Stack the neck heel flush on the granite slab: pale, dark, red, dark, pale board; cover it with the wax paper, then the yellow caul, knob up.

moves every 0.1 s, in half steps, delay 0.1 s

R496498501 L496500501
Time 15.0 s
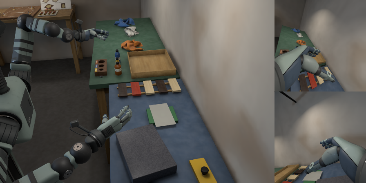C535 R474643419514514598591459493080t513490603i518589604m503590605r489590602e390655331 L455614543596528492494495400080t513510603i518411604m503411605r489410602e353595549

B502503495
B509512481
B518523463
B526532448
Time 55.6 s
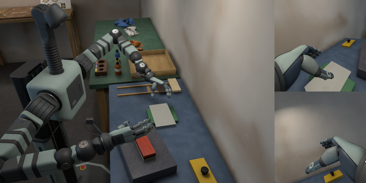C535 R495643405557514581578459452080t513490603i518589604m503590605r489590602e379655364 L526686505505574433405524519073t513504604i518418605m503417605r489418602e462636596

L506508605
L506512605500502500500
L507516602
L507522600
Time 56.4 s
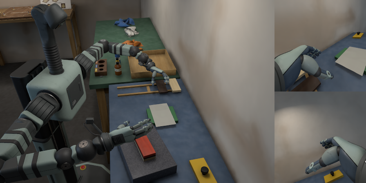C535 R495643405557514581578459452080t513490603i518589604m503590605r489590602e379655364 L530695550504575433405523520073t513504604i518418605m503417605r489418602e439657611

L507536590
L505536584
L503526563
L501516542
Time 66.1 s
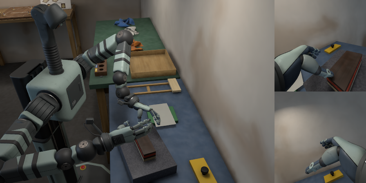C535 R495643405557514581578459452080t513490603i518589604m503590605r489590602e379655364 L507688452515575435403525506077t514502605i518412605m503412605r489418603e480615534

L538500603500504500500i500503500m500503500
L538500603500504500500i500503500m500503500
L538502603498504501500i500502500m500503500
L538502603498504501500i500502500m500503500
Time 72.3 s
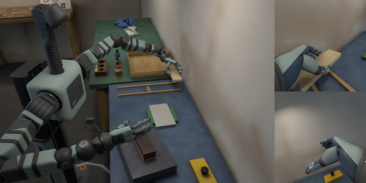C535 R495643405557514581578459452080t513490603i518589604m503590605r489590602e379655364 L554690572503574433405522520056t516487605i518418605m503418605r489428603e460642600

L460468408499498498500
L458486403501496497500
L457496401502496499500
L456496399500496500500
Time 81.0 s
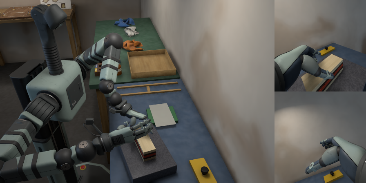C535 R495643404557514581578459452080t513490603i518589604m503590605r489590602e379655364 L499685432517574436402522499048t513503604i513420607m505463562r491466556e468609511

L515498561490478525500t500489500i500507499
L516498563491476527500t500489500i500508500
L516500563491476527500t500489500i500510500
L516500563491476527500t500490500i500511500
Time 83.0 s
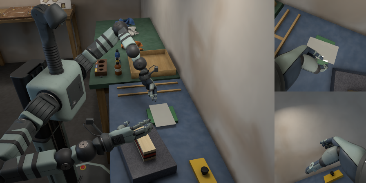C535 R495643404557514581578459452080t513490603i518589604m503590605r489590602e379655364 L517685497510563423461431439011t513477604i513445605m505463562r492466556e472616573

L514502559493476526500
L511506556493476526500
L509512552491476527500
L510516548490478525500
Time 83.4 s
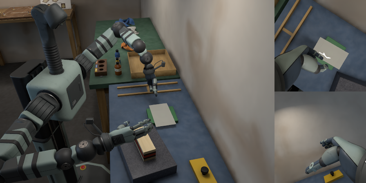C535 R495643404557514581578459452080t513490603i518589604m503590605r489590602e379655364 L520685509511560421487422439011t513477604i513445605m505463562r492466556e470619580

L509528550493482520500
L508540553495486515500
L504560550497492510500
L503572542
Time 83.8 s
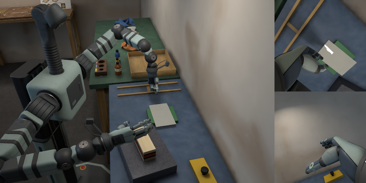C535 R495643404557514581578459452080t513490603i518589604m503590605r489590602e379655364 L523691520513557419508418443011t513477604i513445605m505463562r492466556e469625584

L500564528
L497542514
L496520506
L496506501
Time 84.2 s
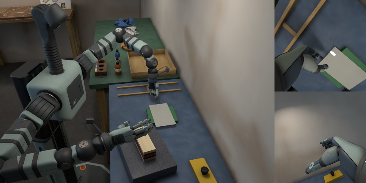C535 R495643405557514581578459452080t513490603i518589604m503590605r489590602e379655364 L523704526513557419510418444011t513477604i513445605m505463562r492466556e469631587

hold
hold
hold
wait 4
L500512500
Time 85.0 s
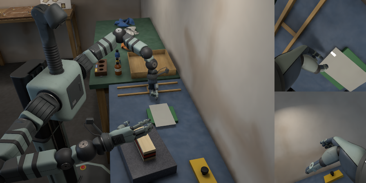C535 R495643405557514581578459452080t513490603i518589604m503590605r489590602e379655364 L523705526513557419510418444011t513477604i513445605m505463562r492466556e469631588

L504526499
L502530499
L500528500
L498526501
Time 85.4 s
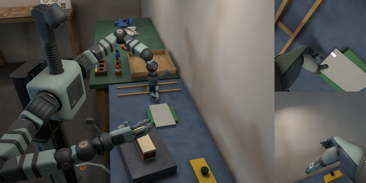C535 R495643405557514581578459452080t513490603i518589604m503590605r489590602e379655364 L524710526513557419510418444011t513477604i513445605m505463562r492466556e471633587

L498522501
L500512496
L500504489
L501498485
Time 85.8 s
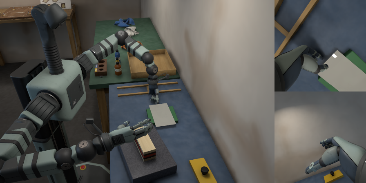C535 R495643405557514581578459452080t513490603i518589604m503590605r489590602e379655364 L524714525513557419510418444011t513477604i513445605m505463562r492466556e472634586

L501498485
L501498485
L499498487e509506490
L500498494
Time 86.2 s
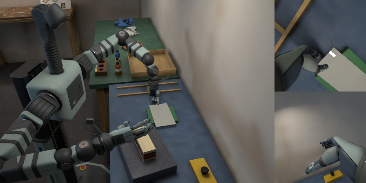C535 R495643404557514581578459452080t513490603i518589604m503590605r489590602e379655364 L524714522513557419510418444011t513477604i513445605m505463562r492466556e474634584

hold
hold
hold
Lt500496500i500504500
Lt500495500i500505500
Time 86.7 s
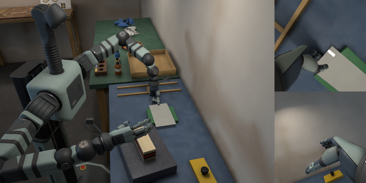C535 R495643405557514581578459452080t513490603i518589604m503590605r489590602e379655364 L525714521513557419510418444011t513477604i513445605m505463562r492466556e474635583

Lt500495500i501506500
Lt500495500i501506500
Lt500496500i501506500
Lt500496500i501506500
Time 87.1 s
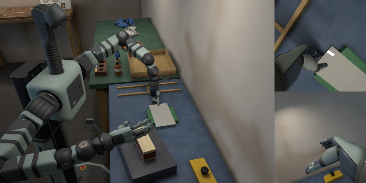C535 R495643404557514581578459452080t513490603i518589604m503590605r489590602e379655364 L525714521513557419510418444002t513472604i513451606m505464562r492466556e474635583

Lt500495500i501506499
Li501506498
Lt500495500i501505498
Lt499494500i500504499
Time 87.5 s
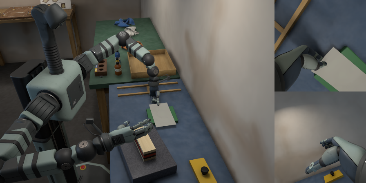C535 R495643405557514581578459452080t513490603i518589604m503590605r489590602e379655364 L525714521513557419510418444000t513468605i514456605m505464562r492466556e474635583

Lt500493499
Lt500494498
Lt501488496i502510497m501500498r500500498
Lm501500497
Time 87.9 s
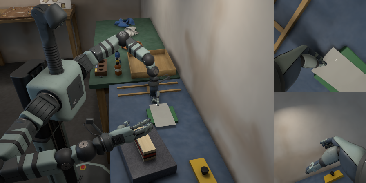C535 R495643405557514581578459452080t513490603i518589604m503590605r489590602e379655364 L525714521513557419510418444000t512467606i514456606m505464562r492466556e474635583

Lr500500497
Lm500500497
L498490501r500500498
L498472501497500499500m500500497r500500498
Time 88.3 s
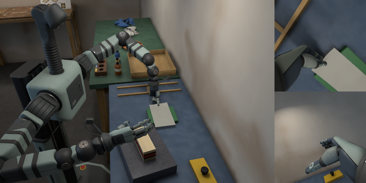C535 R495643405557514581578459452080t513490603i518589604m503590605r489590602e379655364 L525714521513557419510418444000t513467606i515456606m506463559r492466553e474635583

L498446501495500498500r500500498
L497420503490500497500m500500498r500500498
L496402500489500498500m500499498r500499498
L495394491487502499500
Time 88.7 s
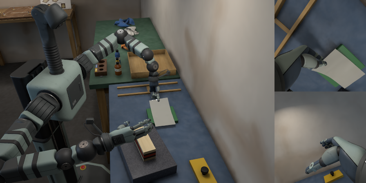C535 R495643404557514581578459452080t513490603i518589604m503590605r489590602e379655364 L525704521514554417509416447000t513467606i515456606m506463556r492466550e471631586

L492394479489500498500r500499499
L490398468491498499500r500499499
L484406453496498500500
L479414440498496501500
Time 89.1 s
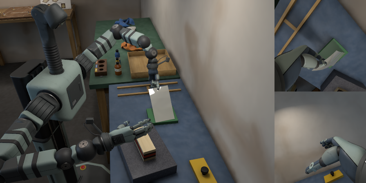C535 R495643405557514581578459452080t513490603i518589604m503590605r489590602e379655364 L523681517515547413508412454000t513467606i515456606m505462554r492465549e466624587

L475420430500494500500
L475424424502494499500
L473430420502496499500e510460443
L473432418500496500500
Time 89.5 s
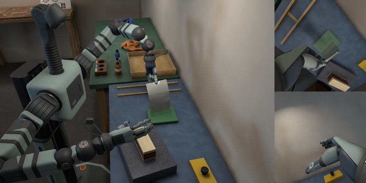C535 R495643405557514581578459452080t513490603i518589604m503590605r489590602e379655364 L519663502518547414509412454000t513467606i515456606m505462554r492464548e467614579

L472438417501494502500
L470446413503494501500
L468456407502494499500
L466468402500494500500
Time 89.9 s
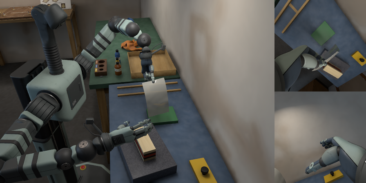C535 R495643404557514581578459452080t513490603i518589604m503590605r489590602e379655364 L513650483521548415512412453000t513467606i515456606m505462554r492464548e468605564

L465484400500494500500
L465496400500496500500
L466506402502496499500
L466514402502494499500
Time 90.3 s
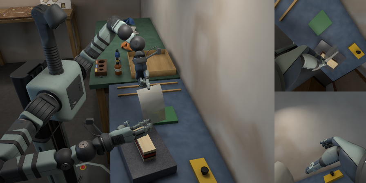C535 R495643404557514581578459452080t513490603i518589604m503590605r489590602e379655364 L506646461524549416514413453000t513467606i515456606m505462554r492464548e468600546

L464532418500494500500
L464560445500496500500
L469584482500498500500
L479596517
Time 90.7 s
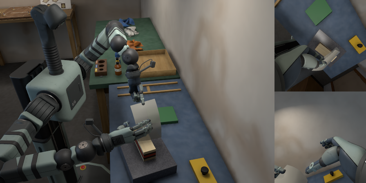C535 R495643404557513581578459452080t513490603i518589604m503590605r489590602e379655364 L499654442528550418516414452000t513467606i515456606m506462554r492464548e469602531

L485596540
L485594544
L485582538e533542524
L489564526
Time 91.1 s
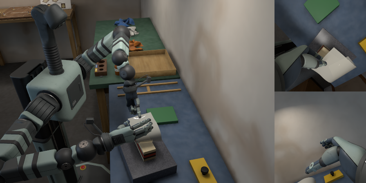C535 R495643405557514581578459452080t513490603i518589604m503590605r489590602e379655364 L496675448528550418516413453000t513467606i515456606m506462554r492464548e477610536

L492550518
L494538513
L495526510
hold
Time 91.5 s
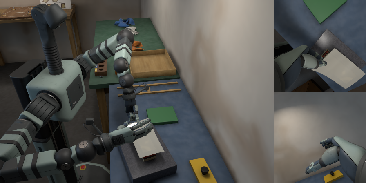C535 R495643404557514581578459452080t513490603i518589604m503590605r489590602e379655364 L494687452528550418516414452000t513467606i515456606m506462554r492464548e481616538

hold
L499498503
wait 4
L500500504
hold
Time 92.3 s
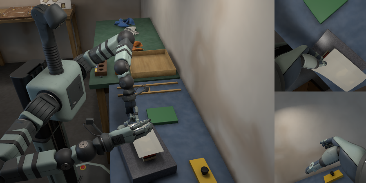C535 R495643404557514581578459452080t513490603i518589604m503590605r489590602e379655364 L494688452528550418516414452000t513467606i515456606m506462554r492464548e481617538

hold
L497498503
hold
L491502504500496500500
L486506503500494500500
L488508502500494500500
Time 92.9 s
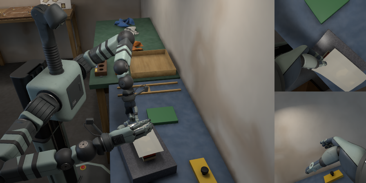C535 R495643404557514581578459452080t513490603i518589604m503590605r489590602e379655364 L493689453529550419517414453000t513467606i515456606m505462554r492464548e482617538

L494510502
L496508501
hold
hold
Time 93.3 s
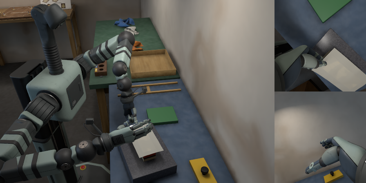C535 R495643404557514581578459452080t513490603i518589604m503590605r489590602e379655364 L492691452531550419518414453000t513467606i515456606m505462554r492464548e482618537

hold
Rm500499500
Ri498500500m500487500r500493501
Ri497500500m500460488r500468497
Ri496500500m501454471r501447475
Ri497500500m502466461r502456458
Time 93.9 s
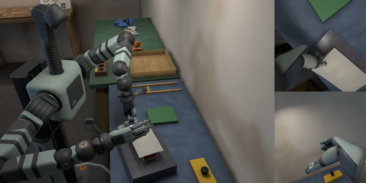C535 R495643404557514581578459452072t513490603i515589604m503560599r490567602e379655364 L492691452531550419518414453000t513467606i515456606m506462554r492464548e482618537

Rm502486470r501479462
Rm501496485r501496480
Rr501499494
Rr500500495
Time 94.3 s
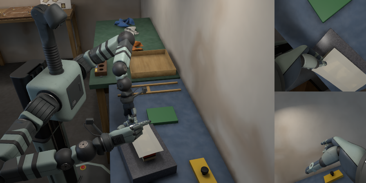C535 R495643404557514581578459452061t513489603i513589604m505537563r491534560e379655364 L492691452531550419518414453000t513467606i515456606m506462554r492464548e482618537

R505504502499502503500t500503501i500497501 Lt500491497i500506498
R520516503500506506500t500507501i500494501 Lt500505500i499493501m500501503r500501503
R540532504500510511500t500509501i500491501 Lt500520500i498478501m500501506r500501505
R561548502499514515500t500510500i500490500 Lt500525499i498473499m500501507
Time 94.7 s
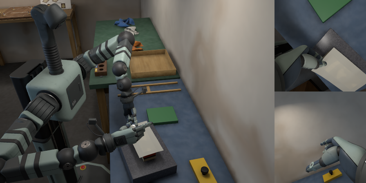C535 R498646404559515579577461450053t513494604i513584605m505537563r491534555e381653364 L492690452531550419518414453000t513469606i514453606m506463556r492465550e482618537

R575560501499518520500t500510500i500490500 Lm500500502r500501504
R581566503498518522500t500505500i500494500 Lm500500503r500501503
R582564502498520522500t500505500i500496500 L496498512i500497500
R580564501500520522500t500506500i500495500 L489498528t500502500
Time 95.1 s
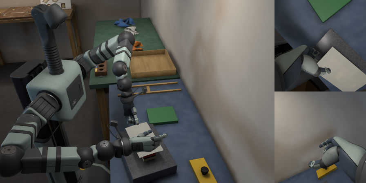C535 R515660404565526571576472441038t513504605i513573605m505537563r491534555e397641364 L492691453531551419518414453032t513491605i512429605m506464561r492466555e482618537

R581564503500520522500t500517499i500484499m500500498r500500498 L484498543
R583566504498520522500t499501500i499500500m500500499r501500500 L481498550
R583564504498520522500t500496500r500500501 L487494554
R582564502498520522500m500500501r500500501 L494488556
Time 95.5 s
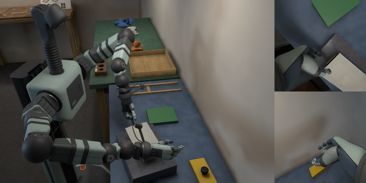C535 R533675404570538561570484430026t512513604i513566605m505537561r492534555e418634371 L489690461531550419518414453034t513493605i512429606m506464563r492466555e481617544

R582564500498520522500i500503500 L508478564
R582564500498520522500e592526559 L526462573e482502582
R581564503500520522500 L538452582
R576562503500520522500 L541448585
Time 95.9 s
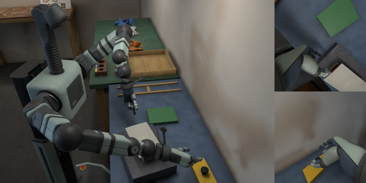C535 R552690403570550551561494421033t513508605i512571605m505537562r492534555e438636383 L493684476531550419518414453034t513493605i512429606m506464563r492466555e478616559

R565552501498516518500 L541448583
R545536500498512511500 L539450579
R523520499498508507500 L532456565
R506506500 L522468545
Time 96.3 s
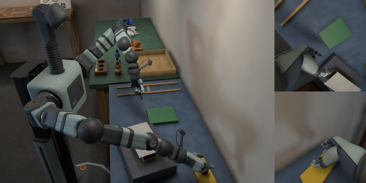C535 R564700403569558543553500415033t513508605i512571605m505537562r492534555e452644396 L502674493531550419518413453034t513493605i512429606m506464563r492466555e470617577

L512482525
hold
L498498501
hold
